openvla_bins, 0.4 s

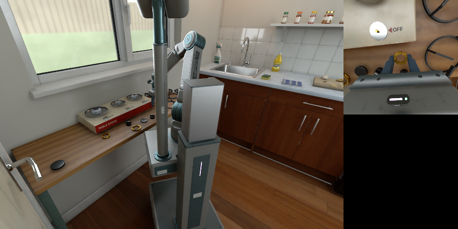R -130 -86 1275, -15 80 57, 65 -36 67, 37. Base. Camera 605, 0 -88 -48

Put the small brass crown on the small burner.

65 92 99 128 130 129 66 128 128 128
